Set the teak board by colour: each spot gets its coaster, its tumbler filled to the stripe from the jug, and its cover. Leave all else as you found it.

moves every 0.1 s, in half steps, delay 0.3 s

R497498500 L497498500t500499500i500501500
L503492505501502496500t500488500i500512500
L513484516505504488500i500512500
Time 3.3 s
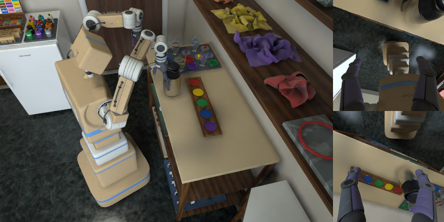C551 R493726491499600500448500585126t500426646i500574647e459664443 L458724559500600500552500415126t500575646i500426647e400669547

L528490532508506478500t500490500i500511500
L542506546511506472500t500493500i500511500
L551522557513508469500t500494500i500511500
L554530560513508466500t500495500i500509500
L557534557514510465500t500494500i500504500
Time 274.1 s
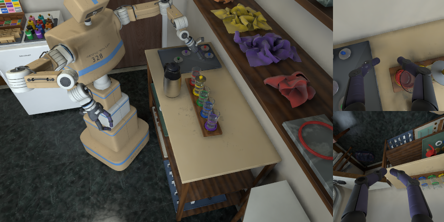C551 R429734417542590490525500597006t500489646i500510647e346669433 L568751579567574499498500400040t500529646i500472647e501687629

L521518608500488494500
L521518608500488494500
L521520605501490493500
L522522603501490493500
L521526605501488493500
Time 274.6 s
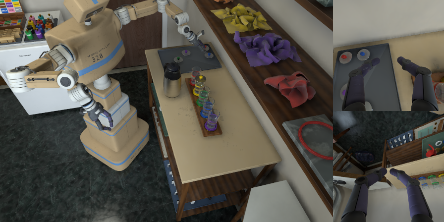C551 R429734418542590490525500597006t500489646i500510647e346669433 L574755607571571507509501400040t500529646i500472647e495692647

L521528605501488493500
L520532599501488493500
L521536602501488493500
L519538598501490493500e493512508
L519542595501490493500
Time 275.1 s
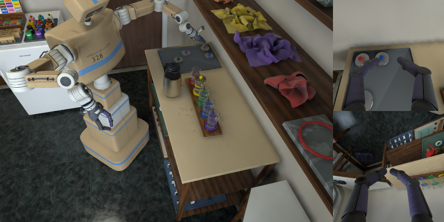C551 R429734418542590489525500597006t500489646i500510647e346669433 L580762634573567514519500402040t500529646i500472647e488697660

L518548589502490494500
L514550578502490494500
L512546560502492494500
L506536539501494496500
L500520518
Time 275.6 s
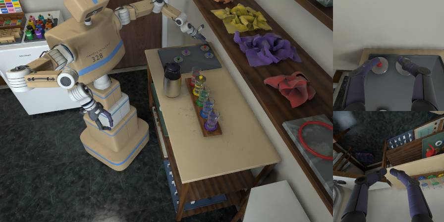C551 R429734418542590489525500597006t500489646i500510647e346669433 L585774660574563523529501404040t500529646i500472647e487701662

hold
L497496500
hold
hold
hold
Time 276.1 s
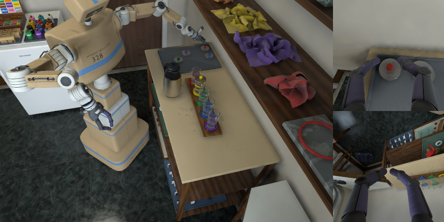C551 R429734418542590489525500597006t500489646i500510647e346669433 L587782670575561526533501406040t500529646i500472647e489706658

hold
hold
L495496496
hold
hold
